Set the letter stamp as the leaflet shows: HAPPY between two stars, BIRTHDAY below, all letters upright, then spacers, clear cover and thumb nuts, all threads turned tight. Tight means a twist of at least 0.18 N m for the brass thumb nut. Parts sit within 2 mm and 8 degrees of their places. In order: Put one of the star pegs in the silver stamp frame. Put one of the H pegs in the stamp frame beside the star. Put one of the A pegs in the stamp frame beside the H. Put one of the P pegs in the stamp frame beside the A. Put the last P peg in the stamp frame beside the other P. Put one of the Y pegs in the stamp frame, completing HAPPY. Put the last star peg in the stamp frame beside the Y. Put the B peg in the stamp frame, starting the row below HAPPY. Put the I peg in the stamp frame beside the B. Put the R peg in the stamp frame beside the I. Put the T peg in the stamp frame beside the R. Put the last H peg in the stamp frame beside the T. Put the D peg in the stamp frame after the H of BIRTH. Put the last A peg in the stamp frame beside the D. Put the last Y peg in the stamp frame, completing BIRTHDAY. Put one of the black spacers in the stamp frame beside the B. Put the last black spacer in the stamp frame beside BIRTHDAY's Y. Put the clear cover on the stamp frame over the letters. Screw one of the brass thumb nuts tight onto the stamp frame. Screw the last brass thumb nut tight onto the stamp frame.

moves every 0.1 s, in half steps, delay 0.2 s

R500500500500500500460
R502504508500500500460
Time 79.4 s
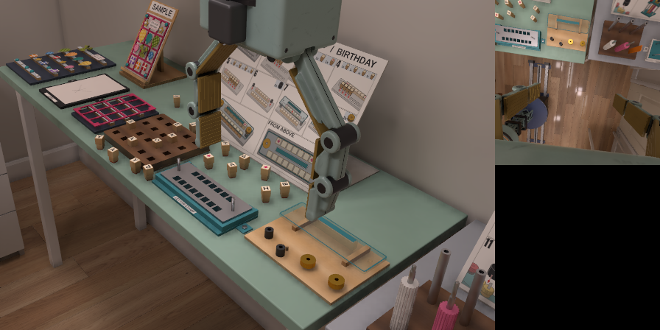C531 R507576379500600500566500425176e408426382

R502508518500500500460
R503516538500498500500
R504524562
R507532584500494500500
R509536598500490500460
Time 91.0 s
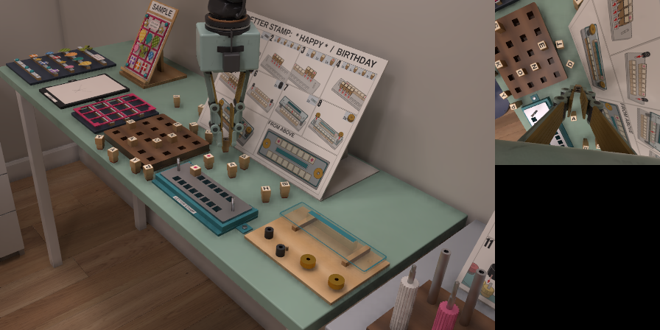C531 R493633511500600500598500519016e420467463

R470482400500452502500
R467494394500450502500
R471500404496456503500
R476506421495468503500
R483512446496480503500
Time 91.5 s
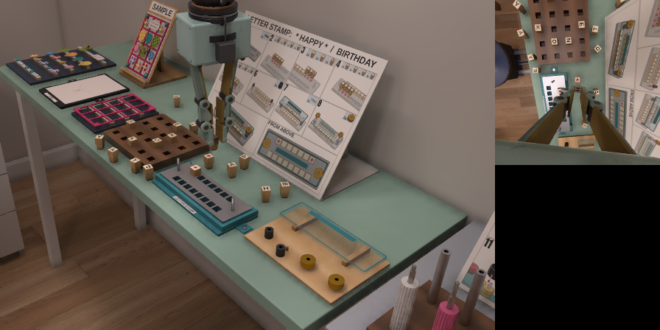C531 R487622491502600502585497552016e415451450

R491520473496492503500
R496522493
R500518500
R500508502
R500502502
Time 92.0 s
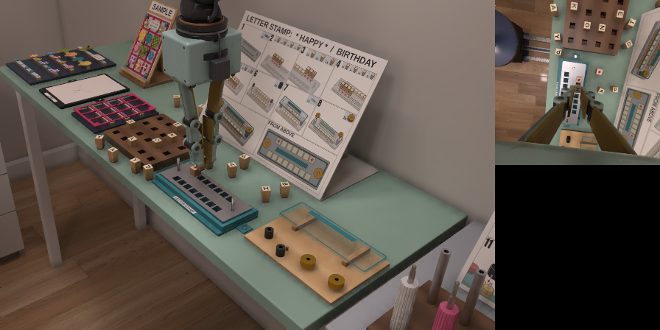C531 R483626478500600500576500566016e417449444

R500500500
hold
hold
R500512500
R500524502
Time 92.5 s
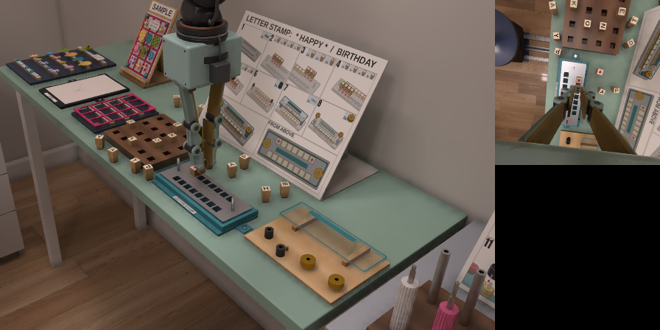C531 R483627478500600500576500565016e417450445

R500530502
R500526500
R500520500
R500512500
hold
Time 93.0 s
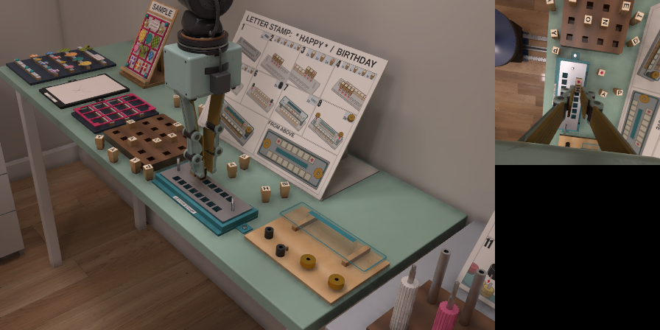C531 R483633478500600500576500565016e420454446

hold
R500502500
hold
R500502500500500500510
R500502500500500500508
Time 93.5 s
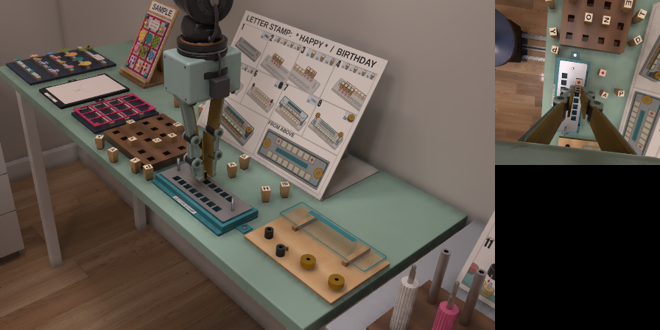C531 R483634478500600500576500565016e420455446

hold
R500500500
R500496500
R500488500
R496476501
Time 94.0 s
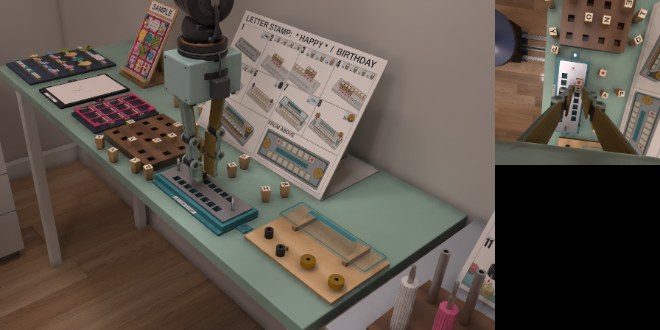C531 R483634478500600500576500565024e420455446

R478462511500498500500
R455458521500494500500
R425472535500490500500
R405492545498484500500
R396500551498482502500
